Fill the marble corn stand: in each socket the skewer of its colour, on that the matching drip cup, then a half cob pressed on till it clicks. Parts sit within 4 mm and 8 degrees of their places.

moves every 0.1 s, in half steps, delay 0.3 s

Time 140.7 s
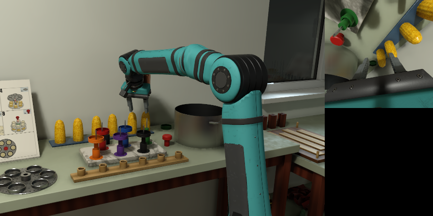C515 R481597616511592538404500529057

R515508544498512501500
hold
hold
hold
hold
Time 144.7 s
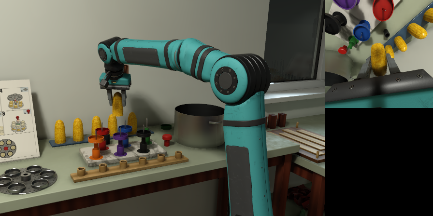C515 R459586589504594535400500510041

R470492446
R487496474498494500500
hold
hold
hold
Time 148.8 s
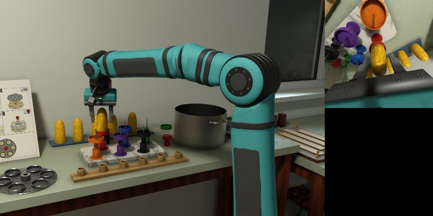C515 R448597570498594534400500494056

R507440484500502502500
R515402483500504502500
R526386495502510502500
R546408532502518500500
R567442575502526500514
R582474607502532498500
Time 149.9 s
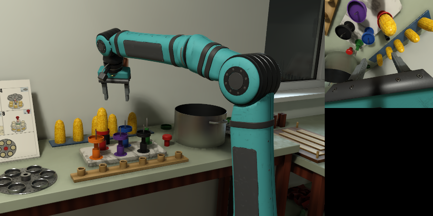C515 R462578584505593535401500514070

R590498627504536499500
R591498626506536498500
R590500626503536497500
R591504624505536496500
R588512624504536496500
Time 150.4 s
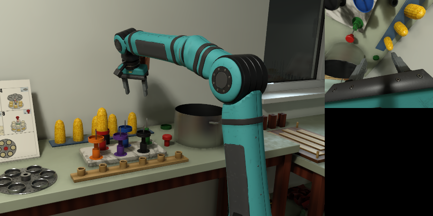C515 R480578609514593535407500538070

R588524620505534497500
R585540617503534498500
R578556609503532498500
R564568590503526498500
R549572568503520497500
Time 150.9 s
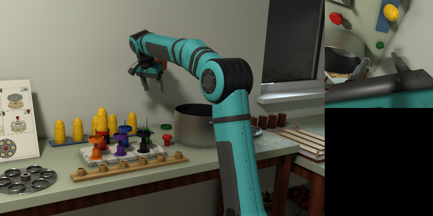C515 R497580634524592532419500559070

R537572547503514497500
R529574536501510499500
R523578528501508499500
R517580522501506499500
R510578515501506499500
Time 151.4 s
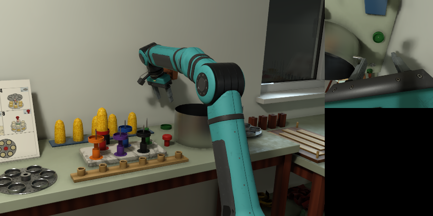C515 R508594650530591529430500571070

R507566510
R504552504
R503538500
R501522499
hold
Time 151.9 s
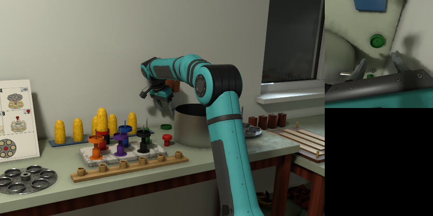C515 R511609654532590528433500574070

hold
hold
R500498497
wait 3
R497496497
hold
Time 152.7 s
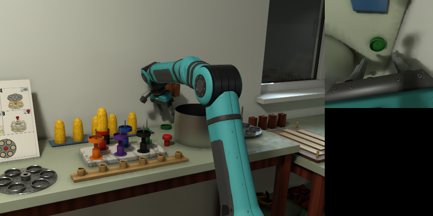C515 R512614655532590529433500574070

hold
R500498497
R500498497
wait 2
R499514499
R500534500
R499554501
R500562500
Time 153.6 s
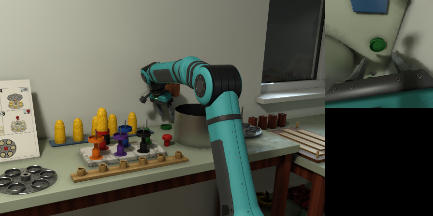C515 R511614655532590529433500574070

R499554499
R500540497
R500522497
R500510497500500500479
R500504497
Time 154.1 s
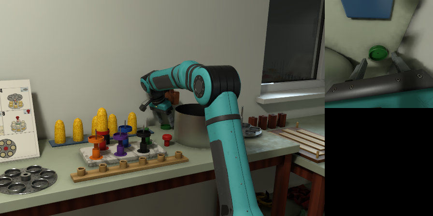C515 R511624655532590528433500574070

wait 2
R500496497
R500478497500500500494
R498454493500498500500
R493418480500494500500
R490392464501486501500
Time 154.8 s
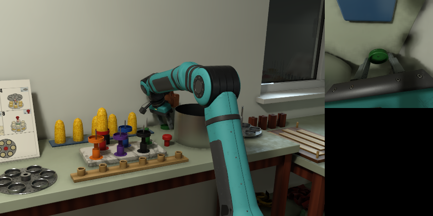C515 R511626655532590529433500574053

R481382441501478501500
R476386421500470500500
R469404402500462500500
R464422388500458500500
R460440378500454500500
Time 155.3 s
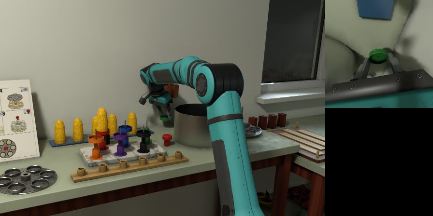C515 R510612651530591531429500570053

R460456374498452501500
R459468373498452501500
R458478373498452501500
R458482372500452500500
R459486372500450500500
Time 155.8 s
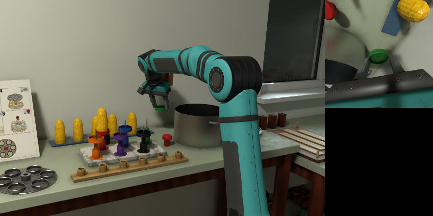C515 R503597629520590538412500547053

R458488373501452502500
R461488378498454502500
R466490394498460502500
R475492418498468500500
R484496448
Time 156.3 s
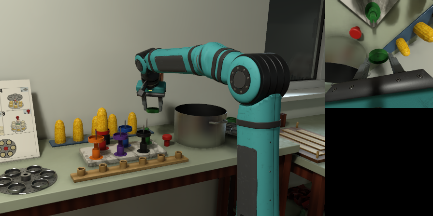C515 R494594604507590542401501515053

hold
hold
hold
hold
hold
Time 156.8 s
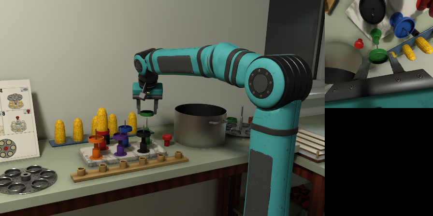C515 R489593589498591542400500495053

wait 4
R502508498
R502522498
R502538498
R502548498
R502552498
R502548498
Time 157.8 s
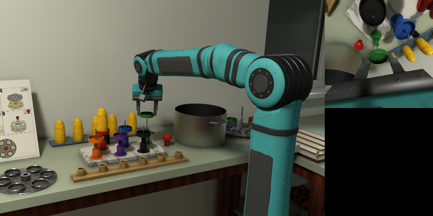C515 R489595589498591542400500495053

R502538498
R502528498
R500516498
R500510498500500500514
hold
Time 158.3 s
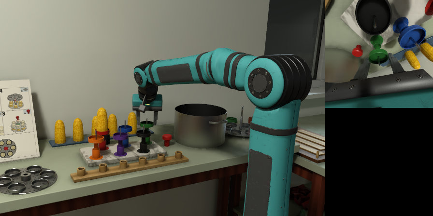C515 R489604589498591542400500495053

hold
R502498500
hold
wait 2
R496478502502496500500
R491460512502492500500
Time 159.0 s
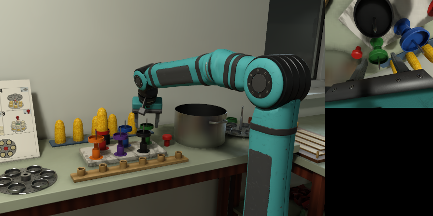C515 R489606589498591542400500495067

R478450541504484502500
R465456572506476502500
R455468598506470503500
R452476613508466501491
R452484618508466501500
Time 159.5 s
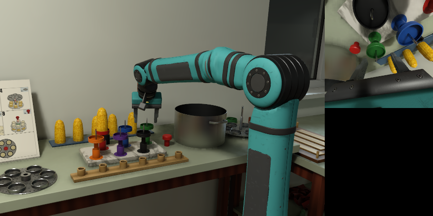C515 R487601592495590543401500490067

R452488618508466502500
R452494616508468502500
R456498610508470502500
R465504589506476502500
R475510565505482504500
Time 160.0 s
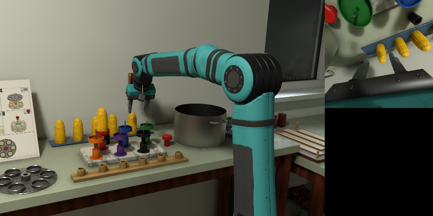C515 R477597615485588544405500468058

R485508537
hold
hold
hold
hold
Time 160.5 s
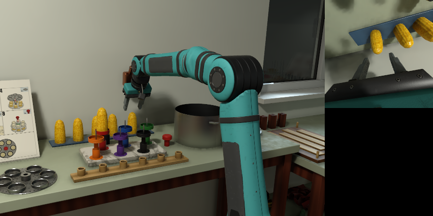C515 R471599630477587544411500455058

R501520498
R501544498
R501570498
R501582498
R501572498
R501554498
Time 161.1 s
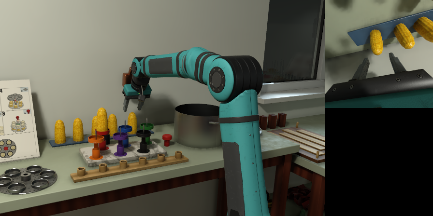C515 R471601630477586545411499454058

R501532498
R501516498500500500473
hold
R501502498
R501500498
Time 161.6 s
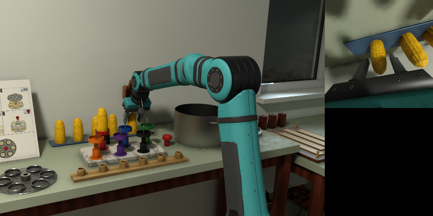C515 R471615630477586545411499454058

R501496498
R502480496
R503456495
R506422485
R511396474
R519384454
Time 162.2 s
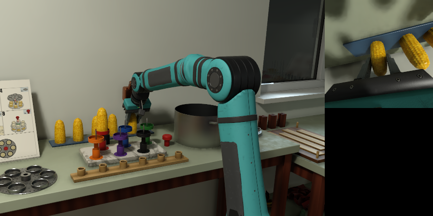C515 R471615630477587544411499454041

R528384438
R536400417
R541416402
R546436389
R550452382
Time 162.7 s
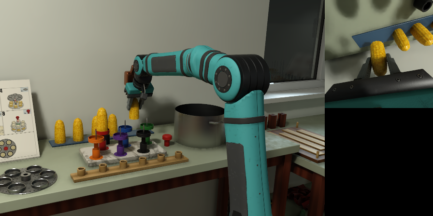C515 R474595623477586544411499454041

R550468380
R550480384
R544488401
R535492423
R520496452
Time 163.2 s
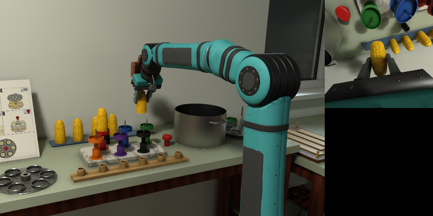C515 R483584601477586545411500454041

hold
hold
R502498496
hold
hold
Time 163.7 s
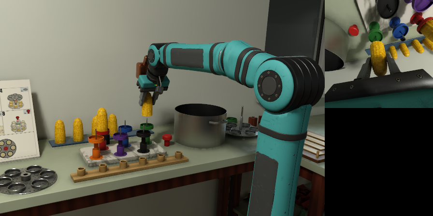C515 R488584589477587544411500454041

R501508498
R501522498
R501538498
R501548498
R501550498
R501546498
R501542498
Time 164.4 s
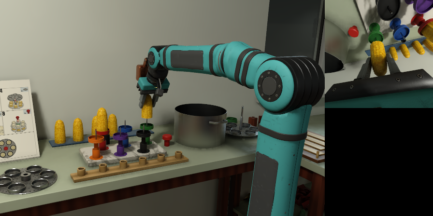C515 R489587589477587544411499454041

R500538500
R500532500
R500526500
R499528502
R498526504
